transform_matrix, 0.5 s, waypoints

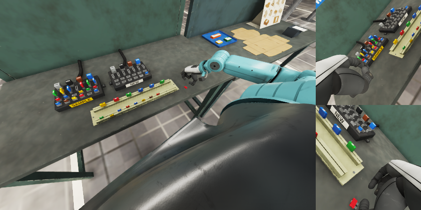R 378 -475 54, 0 0 -100, 100 3 0, 15, tips 17 26 106, 17 68 108, 6 43 74. L 365 302 238, 0 0 -100, -91 42 0, 0, tips 33 -78 95, 29 -110 121, 6 -40 64. Base. Camera 111 -42 528, 43 -33 -84, -61 -80 0
right matrix: -0.031 1.000 0.000 0.378 1.000 0.031 0.000 -0.475 0.000 0.000 -1.000 0.054; gripper: 0.015; thumb: 0.017 0.026 0.106; index: 0.017 0.068 0.108; middle: 0.006 0.043 0.074
left matrix: -0.421 -0.907 0.000 0.365 -0.907 0.421 0.000 0.302 0.000 0.001 -1.000 0.238; gripper: 0.000; thumb: 0.033 -0.078 0.095; index: 0.029 -0.110 0.121; middle: 0.006 -0.040 0.064
base: 0.000 0.000 0.000

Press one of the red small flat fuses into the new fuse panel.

right matrix: -0.026 1.000 0.000 0.377 1.000 0.026 0.000 -0.475 0.000 0.000 -1.000 0.038; thumb: 0.017 0.026 0.107; middle: 0.006 0.044 0.074
left matrix: -0.421 -0.907 -0.001 0.365 -0.907 0.421 0.000 0.302 0.000 0.001 -1.000 0.238; index: 0.029 -0.109 0.121; middle: 0.005 -0.040 0.064
